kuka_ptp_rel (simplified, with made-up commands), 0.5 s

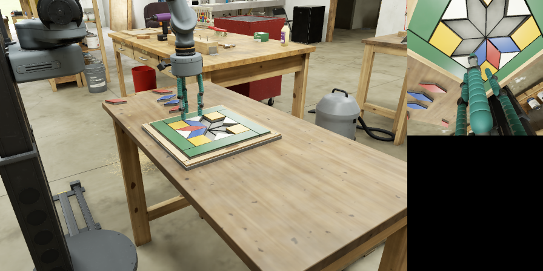R joints 71 -62 49 116 -5 18 -9, 442 -207 60, 1 0 -100, -9 -100 0, 54. Torso joints 880. Base. Camera -8 -1116 451, 44 79 -43, 87 -50 -4

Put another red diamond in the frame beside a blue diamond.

PTP_REL {A1 -1.99, A2 -17.34, A3 -3.90, A4 11.34, A5 1.16, A6 -8.86, A7 16.76}
GRIP(59.9)
